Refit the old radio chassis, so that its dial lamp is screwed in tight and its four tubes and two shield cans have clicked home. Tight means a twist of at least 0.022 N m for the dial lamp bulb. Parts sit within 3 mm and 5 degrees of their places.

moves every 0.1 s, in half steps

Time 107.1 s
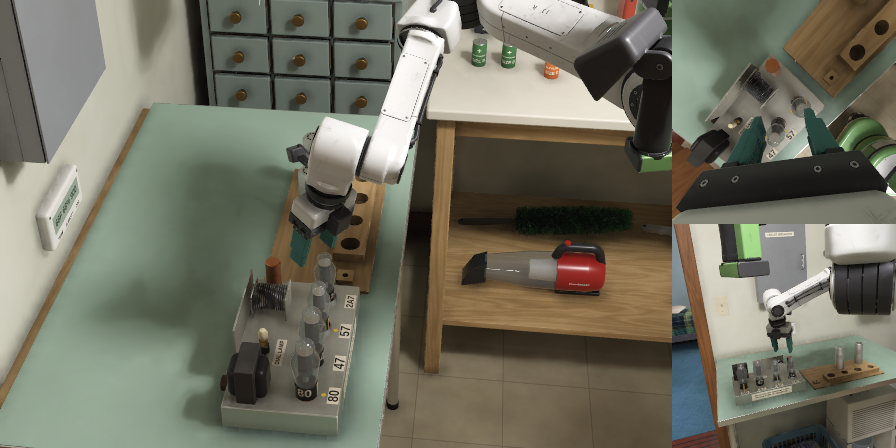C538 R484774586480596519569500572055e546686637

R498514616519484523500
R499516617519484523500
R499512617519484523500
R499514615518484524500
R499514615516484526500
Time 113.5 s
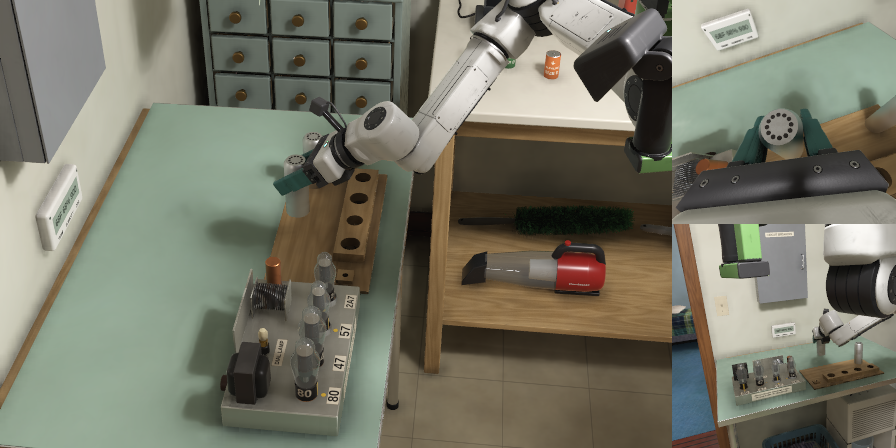C538 R471775635424559525531500595046e580703659

R516454404
R515460400
R515460400501498501500
R515462400
R515462400
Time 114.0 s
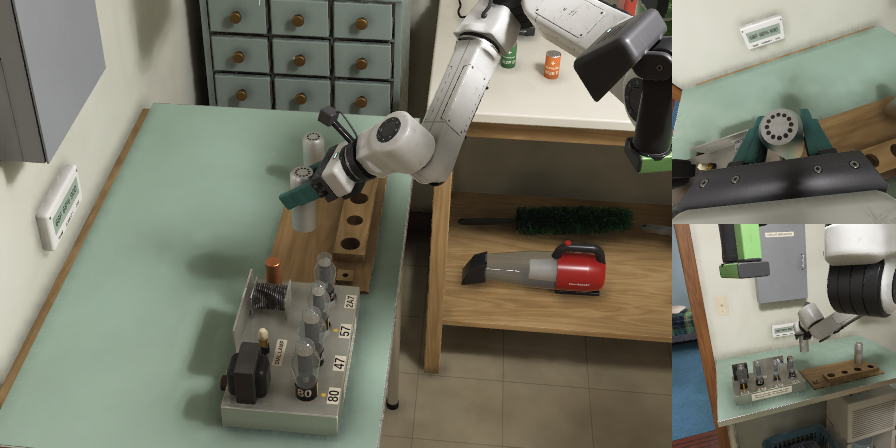C538 R475764609423559525530500595046e571697656

R515462400e440482466
R518462400
R518460400
R515466400
R515486403
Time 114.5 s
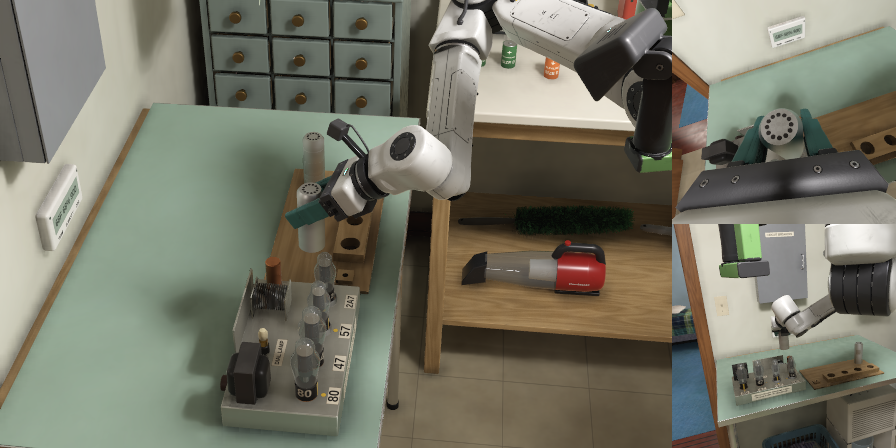C538 R479754583423559525530500595046e554694646

R515510411
R510534441
R505546473500498500500
R502534496
R501514499
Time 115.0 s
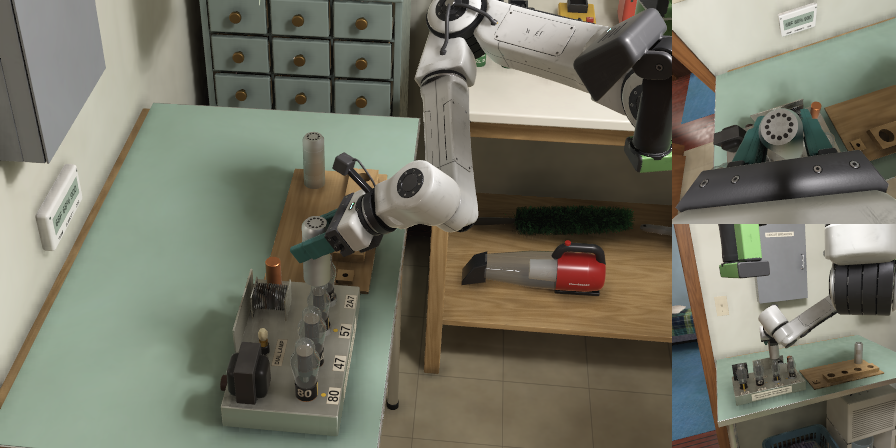C538 R480761573423559524530500595046e545701637

R500504500
hold
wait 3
R500500503
hold
hold
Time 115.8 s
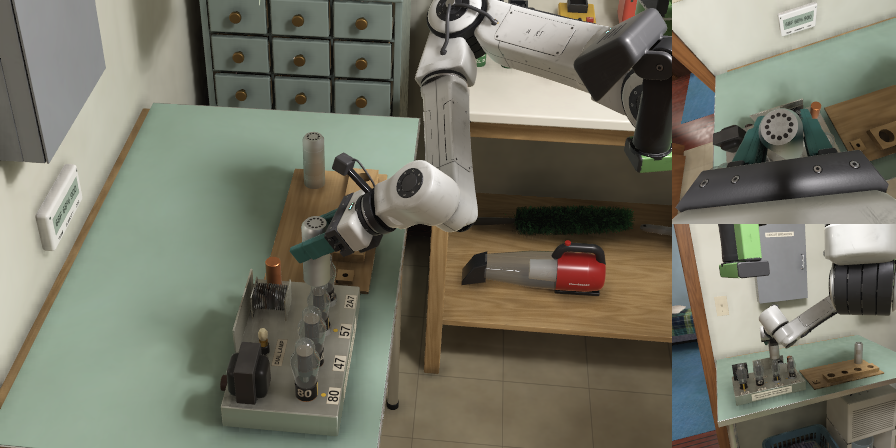C538 R480761573423559524530500595046e545701637

hold
R501520499
R503542497
R501558499
R501564499
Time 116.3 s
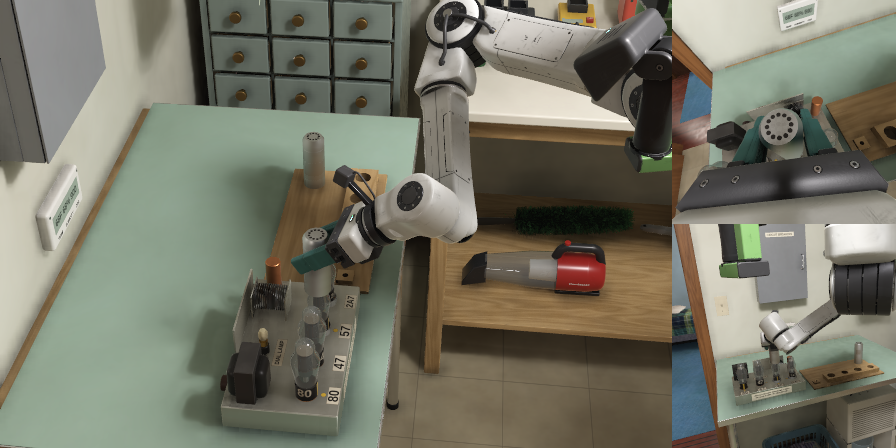C538 R480768573423559524530500596046e545706636

R501568501e497536489
R501568501
R500560500
R501548499
R501528499
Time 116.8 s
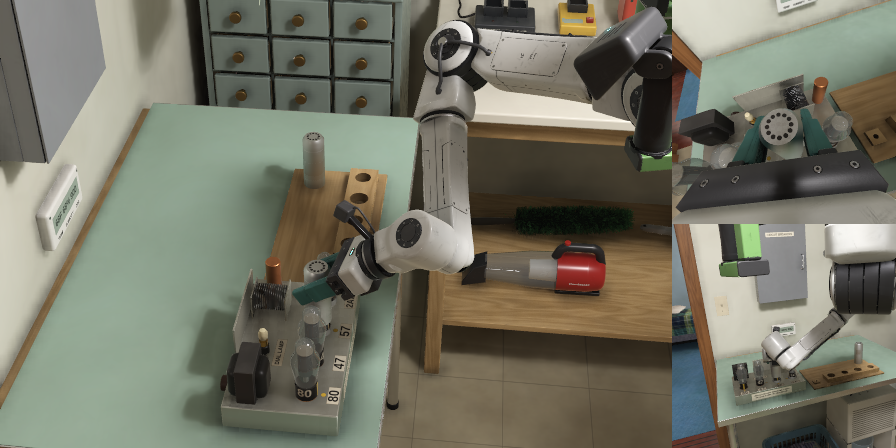C538 R480784573423559524530500595046e545715633

hold
hold
hold
R501506501
R501512501
R500516500
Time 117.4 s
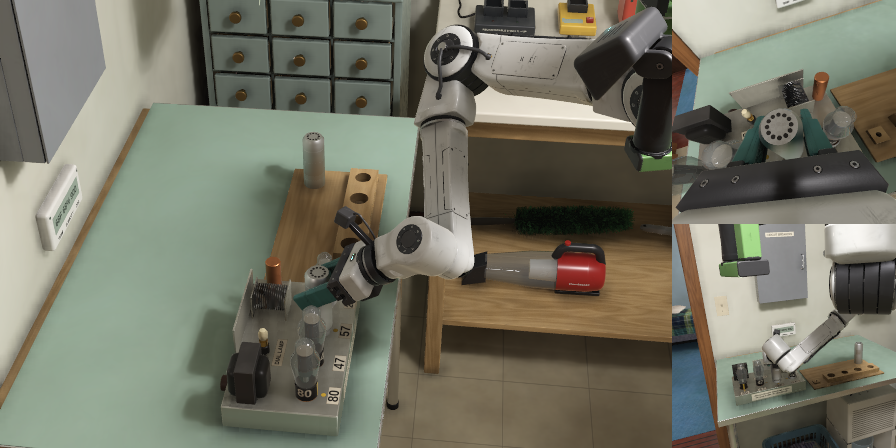C538 R481786573423559524530500595046e545717633

R500516500
hold
hold
R502506496
hold
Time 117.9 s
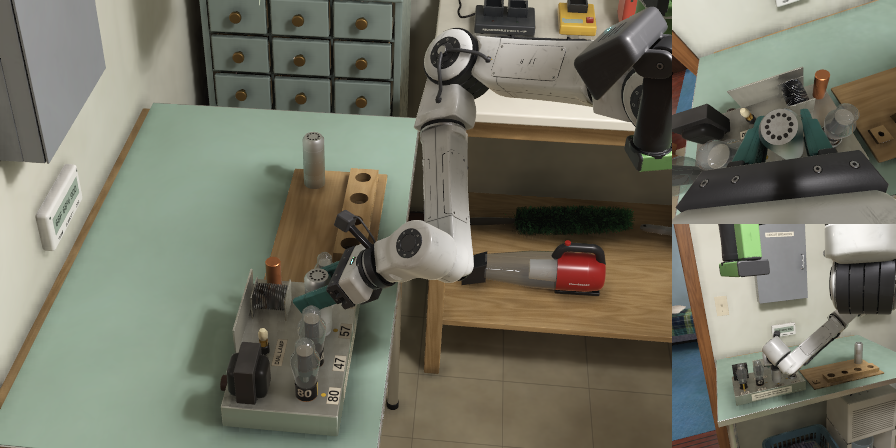C538 R480788573423559524530500595046e545718633

hold
R500500503
R503500506
R501500507
R498500504
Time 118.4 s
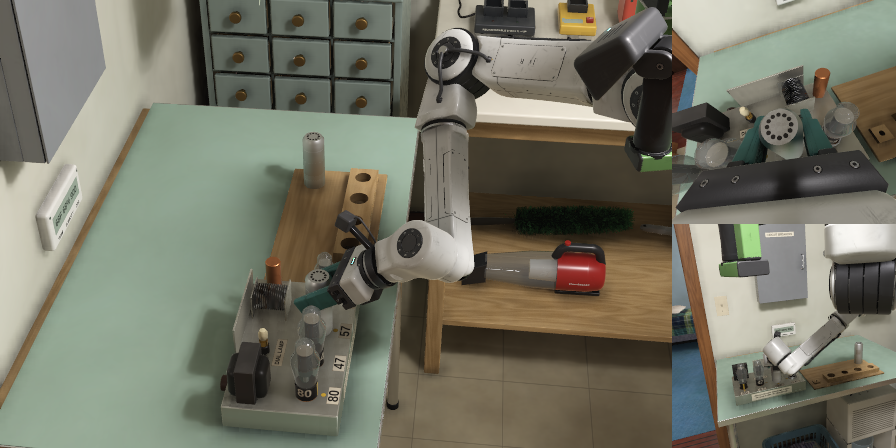C538 R481788573423559524529500596046e545718633

R497500500
R500500497
R506502497
R504502499
R500504500
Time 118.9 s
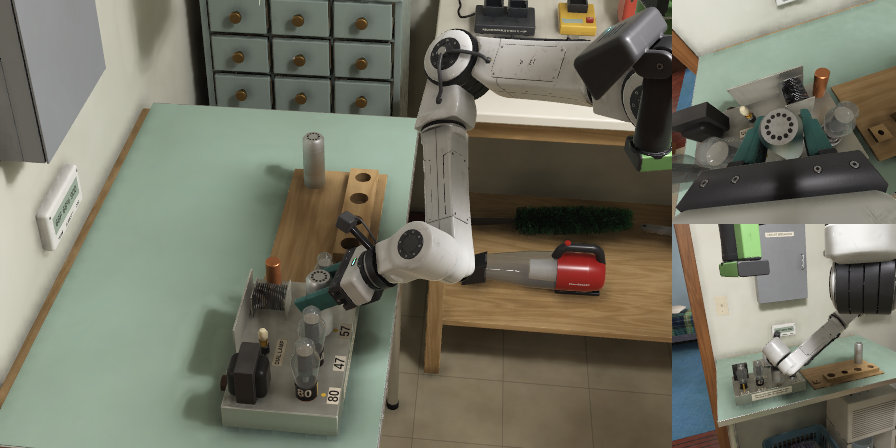C538 R481788573423559524530500595046e545718633

hold
hold
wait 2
R500506500
R500510500
R500512500
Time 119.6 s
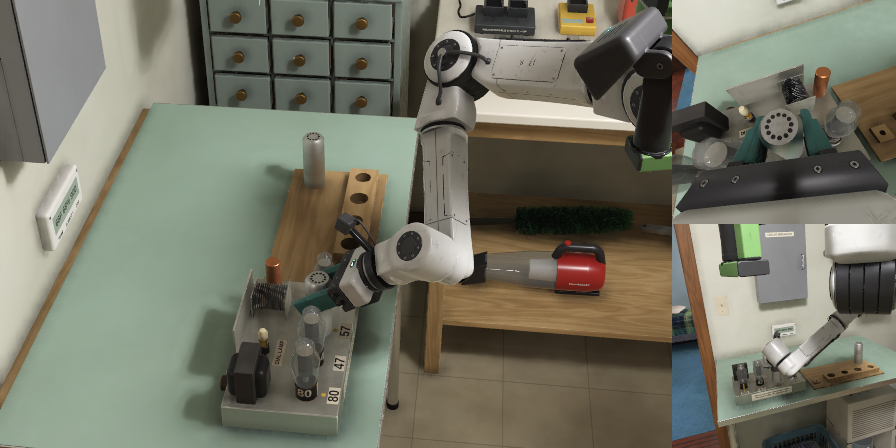C538 R481789573423559524530500595046e545718633

R500514500
R500518500
R501522501e511526500
R503526500e517536503
R501528499e516536502
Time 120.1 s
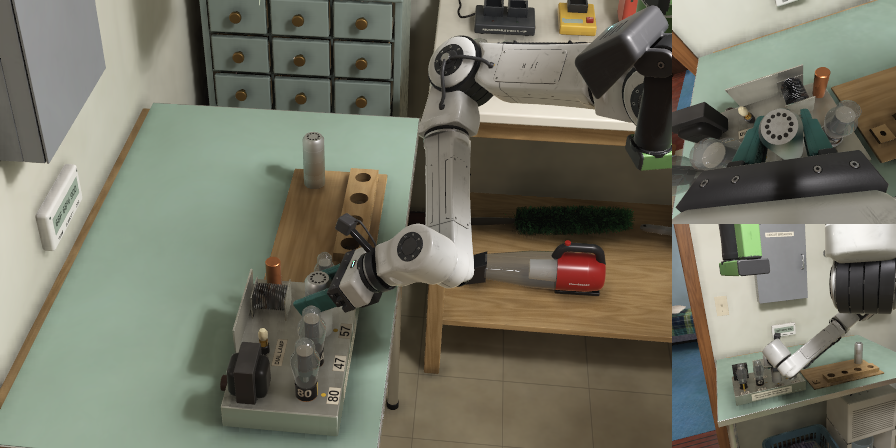C538 R480789573422558525530500595046e547721633

R500502500500500500500e500498500
R501502499500500497500
hold
hold
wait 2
R500500497499500499500
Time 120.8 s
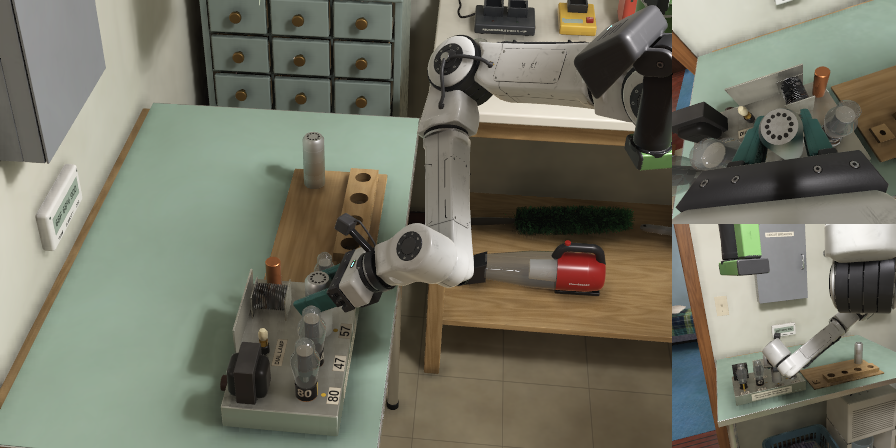C538 R481789573423559525530500595046e547721633

hold
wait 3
R500498497500500500511
hold
hold
hold
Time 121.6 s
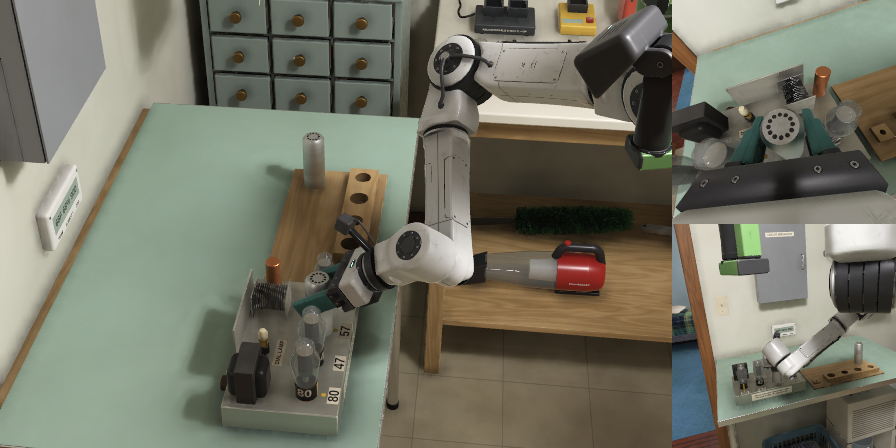C538 R481789573423559524530500595055e546721633

hold
hold
R501488501
R501462501500504500500
R500434511500508500500
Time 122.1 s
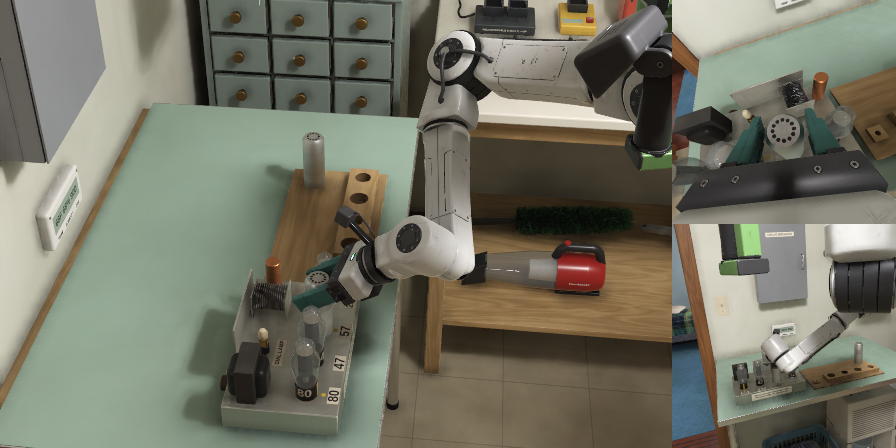C538 R481783573424559526532500595057e546719634

R501412524500510500500
R502416551500512500500
R501440579501514501500
R502472600501514501500
R502496609501512501500
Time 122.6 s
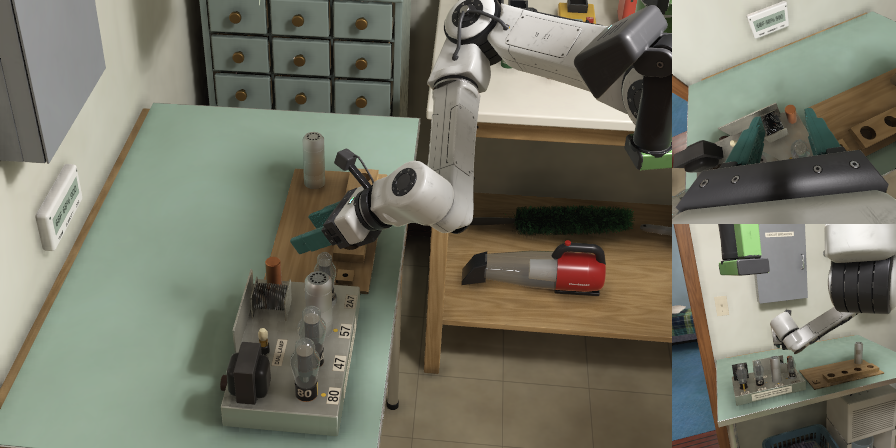C538 R481768588426559533541500591057e553708643

R502512612500510500500
R502516612500510500500
R503516613499510501503
R502516612499510501500
R502516612500510500500e557484531
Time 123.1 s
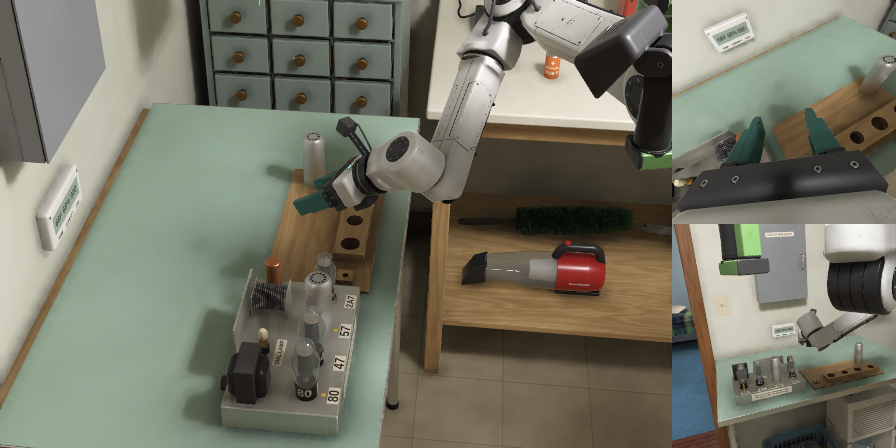C538 R482772620430559540550500587060e571704655

R503516610501510501500e553482527
R505516612501510501500e548490521
R503516610500510500500
R503516610500510500500
R503516610500510500500e551512515
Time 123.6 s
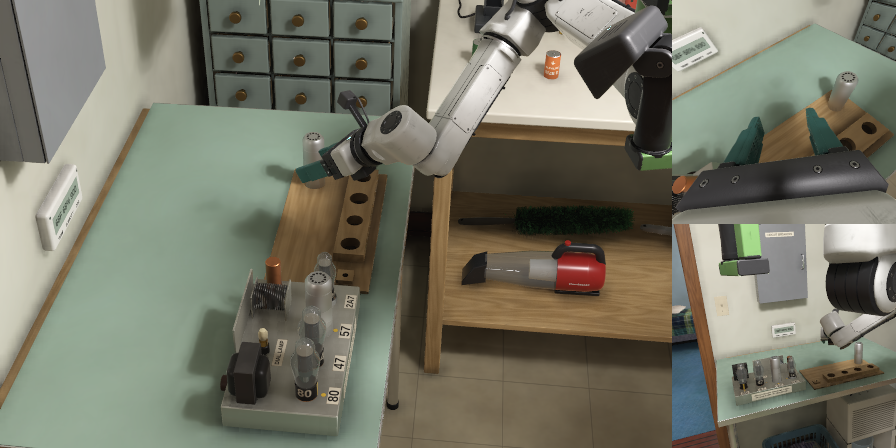C538 R483775646433558546557500582060e584701661

R502516612500510500500e553530512
R502516612500510500500
R503514610501510501500
R505514609501510501500
R504514596500508500500
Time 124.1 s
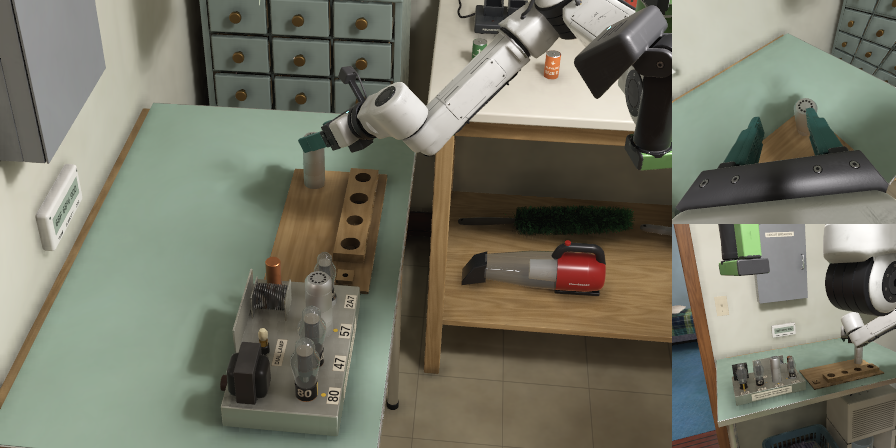C538 R484779677438558553565500576060e593706663

R503512578500506500500
R502508551500504500500
hold
R500500506500502500500
hold
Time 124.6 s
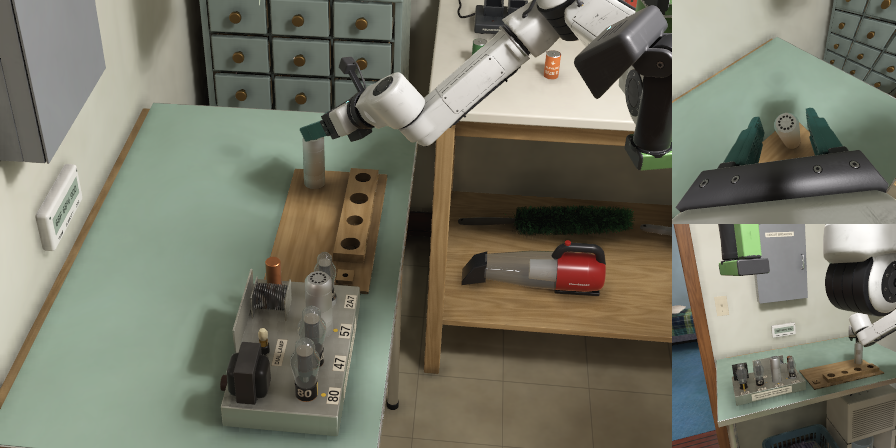C538 R484780686439558554567500575060e594707663

hold
R493522504
R484544512
R477566519
R475574524
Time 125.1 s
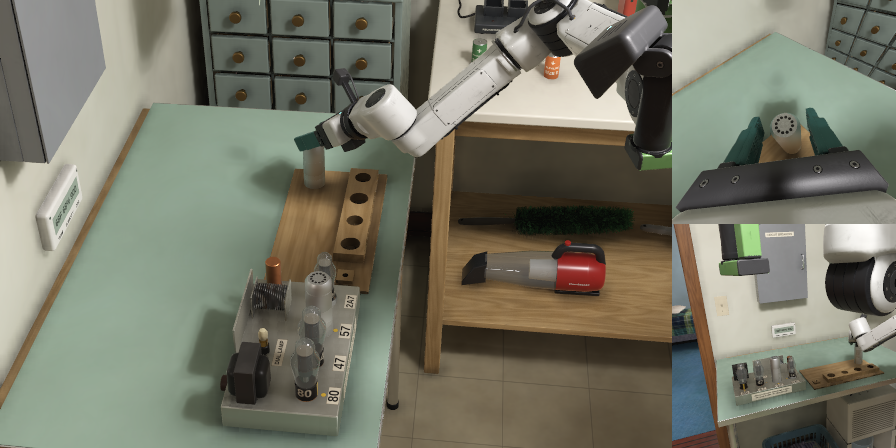C538 R481788689439558555567500574060e591713661

R477568519
R484550512e488554484
R493526507
hold
hold
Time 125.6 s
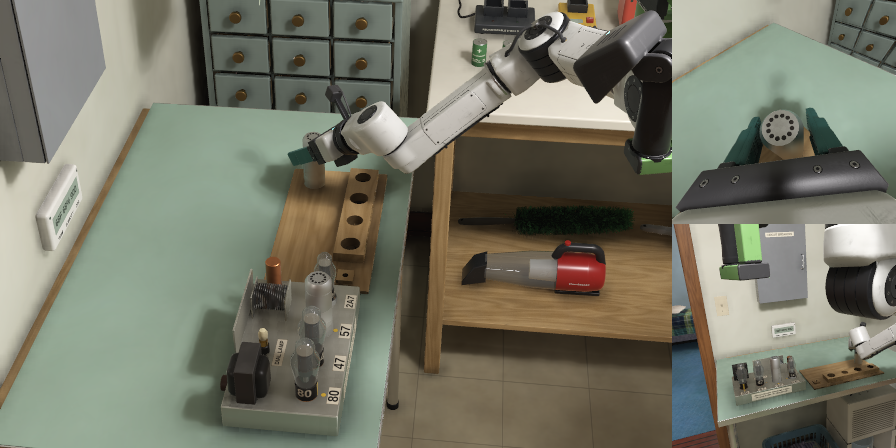C538 R478798692439558554567500574060e587724657

R501502499500500500460
R501504499500500500460
R500502500500500500460
hold
R500500500500500500460
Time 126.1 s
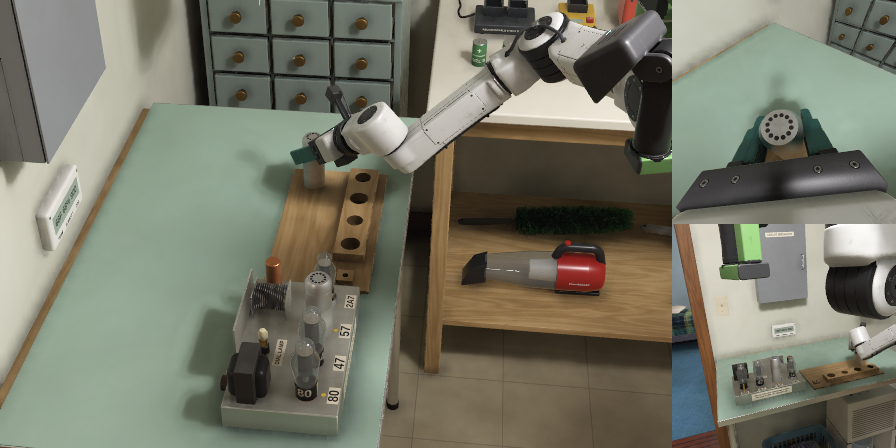C538 R478799692439558554567500574046e587724657

R501502499500500500490
R500502500500500500490
R500502500500500500490
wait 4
R500474497500494500500
R499446490500488500500
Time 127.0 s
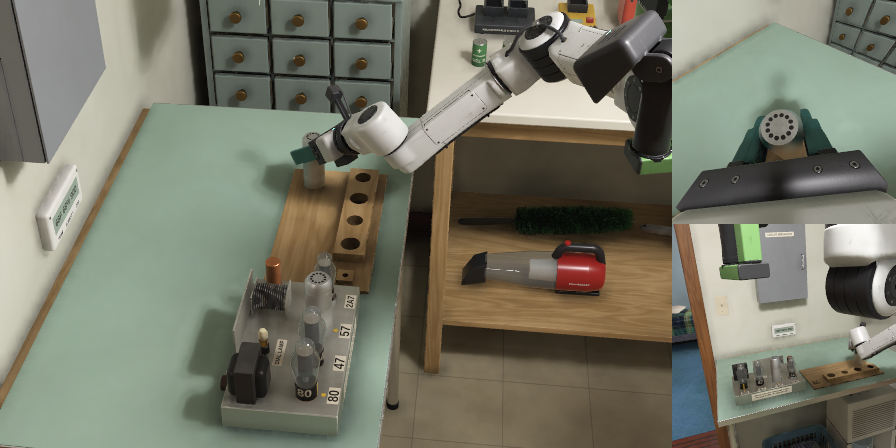C538 R478797692438558554566500575046e588723658

R501422472500480500500
R500420445500476500500
R502430421500474500500
R502450404500474500500
R504466394500476500500
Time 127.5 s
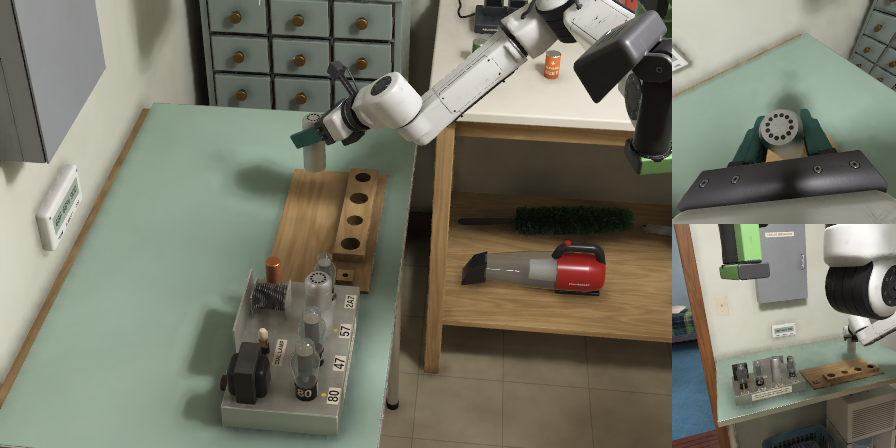C538 R478779676429558540549500587046e594707663

R505474390500478500500
R507476388500478500500
R507476388500478500500
R504474388500478500500
R504476388500476500500
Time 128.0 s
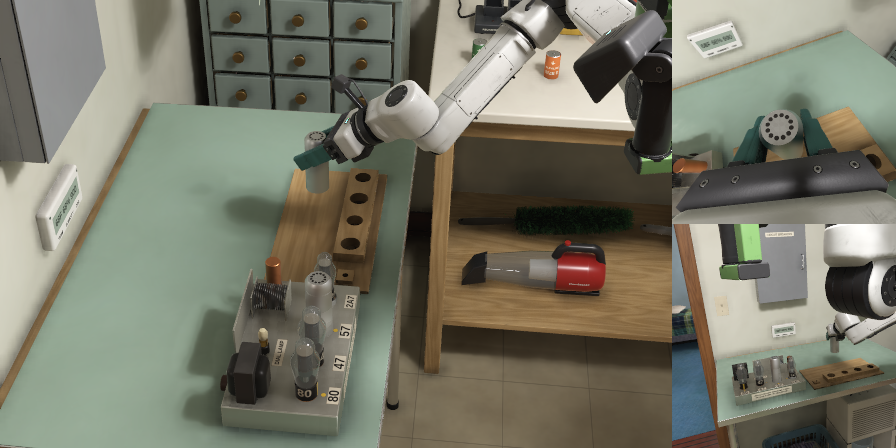C538 R479772648423558526531499595046e594701663

R505476387499476501500
R507476388499478501500
R507474388500478500500
R507476388500478500500
R507476388500478500500
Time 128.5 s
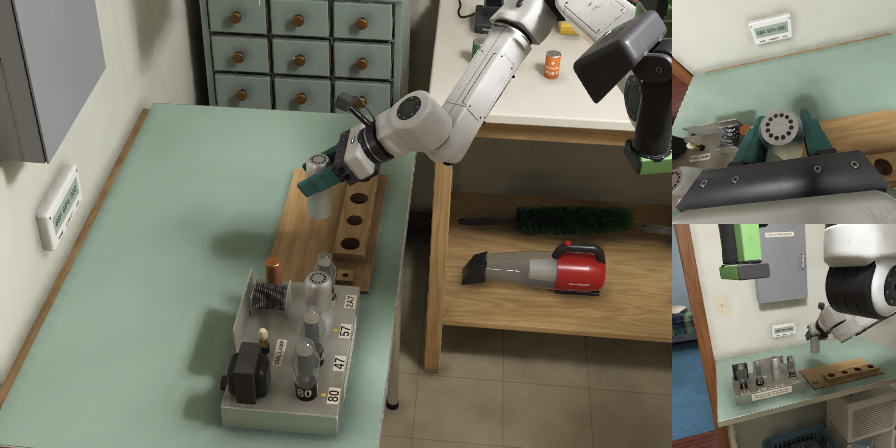C538 R480766621419557511513500599046e587697662

R507476388500478500500
R507474388500478500500
R506478394499478499500
R506494417499480499500
R505510445500484500500
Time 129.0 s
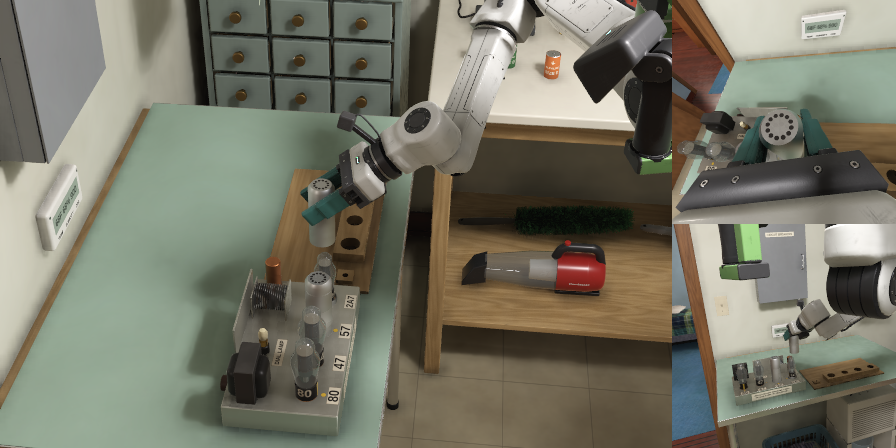C538 R482760592419558494493500600046e576693658

R503512472
hold
hold
hold
R500522500
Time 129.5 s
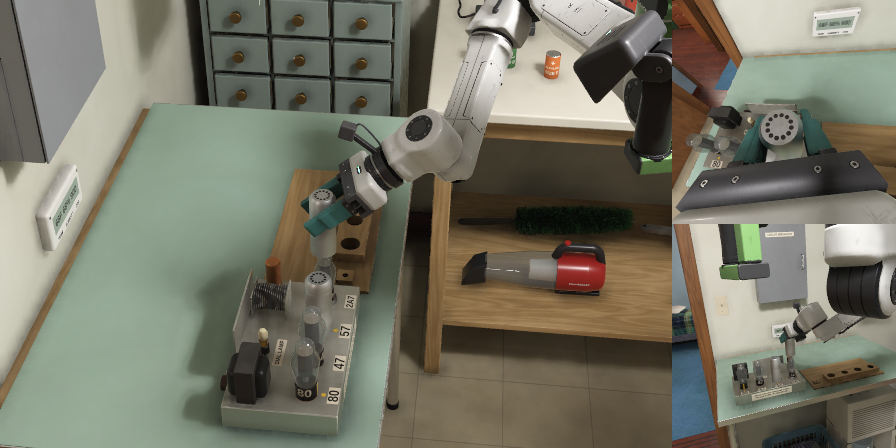C538 R482761588419558491489500599046e574695657

R503542500
R503558500
R501564501
R500568500
R500568500
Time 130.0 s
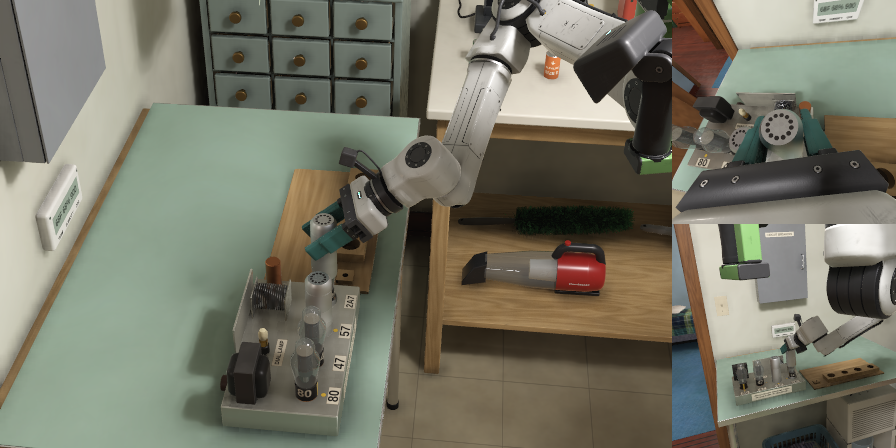C538 R482773588419557491489500599046e574708657

R501560499
R501548499
R500528500
hold
hold
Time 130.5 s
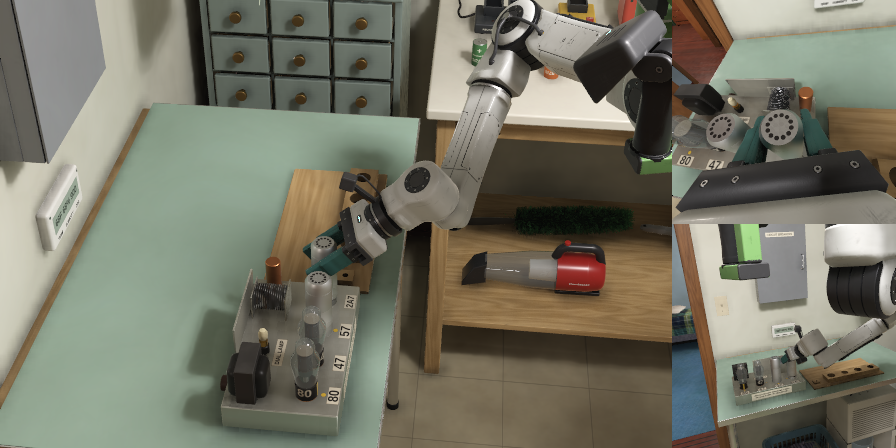C538 R482785588419557491489500599046e575717655

hold
R501506501
R501512501
R501516501
R500516500
hold
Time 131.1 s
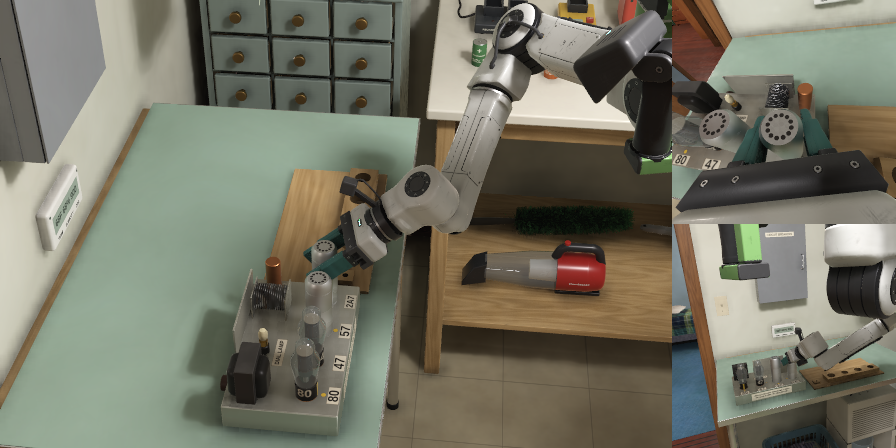C538 R482788588419558491489500599046e575719655

R501504499
hold
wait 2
R500504500
R500508500
R500510500
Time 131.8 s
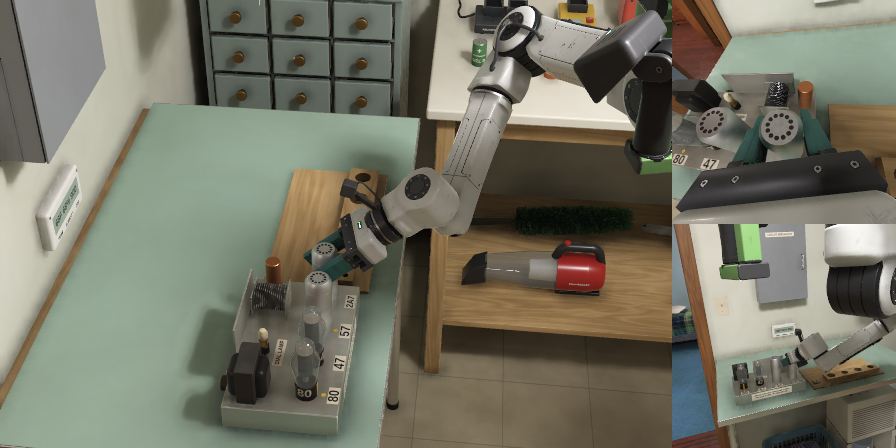C538 R483788588419557491489500599046e576719655

R500512500
R500516500
R500522500
R500526500
R500530500
R500502500500500500500
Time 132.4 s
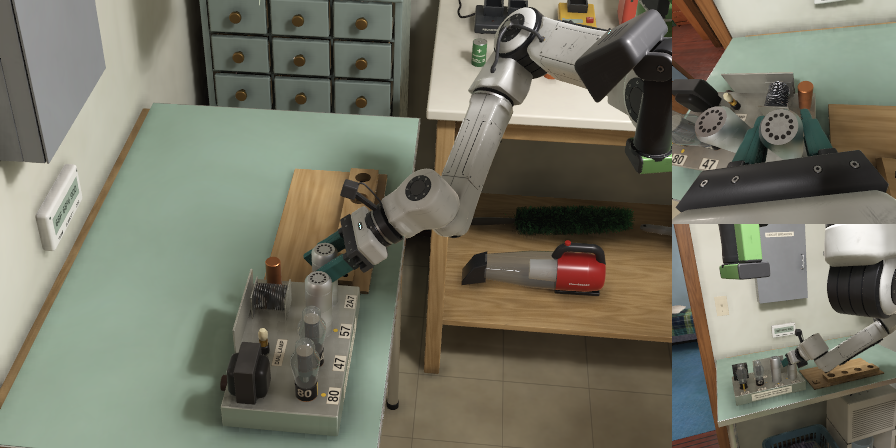C538 R482789588418557491489500599046e576720654

hold
hold
hold
hold
hold
R500500500500500497500
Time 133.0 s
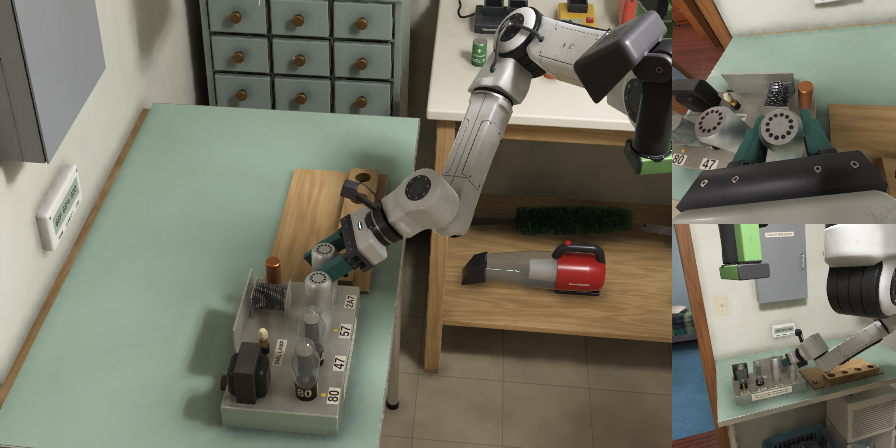C538 R482789588418557491489500599046e576720655

hold
hold
hold
hold
R500498500500500500511
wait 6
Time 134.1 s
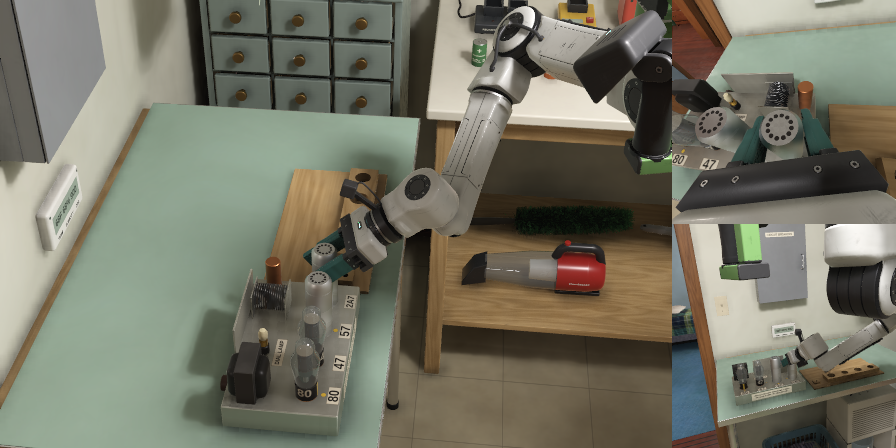C538 R482788588418557491489500599047e576719655

hold
hold
hold
R506492500
R511472500
R518446502
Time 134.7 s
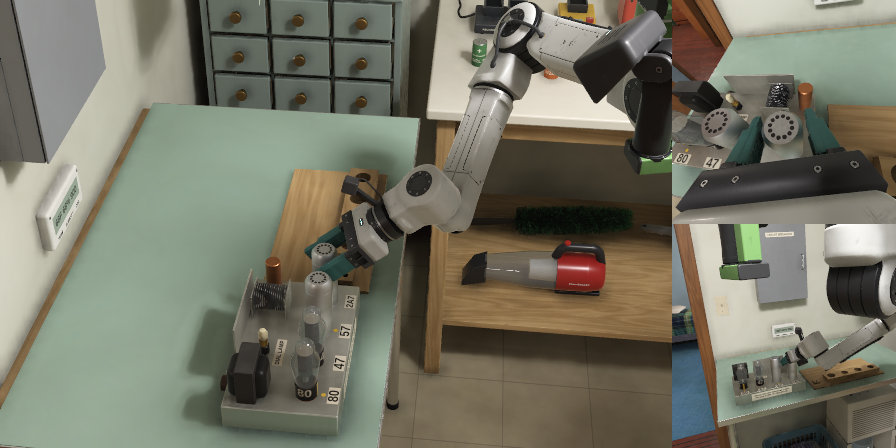C538 R483786588419557491489500599057e576717655

R524424505
R530414505500500497514
R535414505500500494500
R535426505502500493523
R531446503502500493500
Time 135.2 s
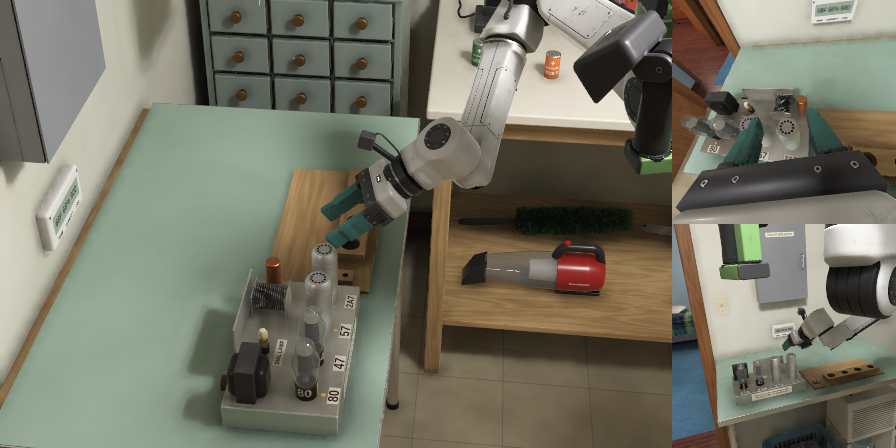C538 R491765589420560491489500599066e579696659

R520466500500500494500
R508486500
hold
hold
hold
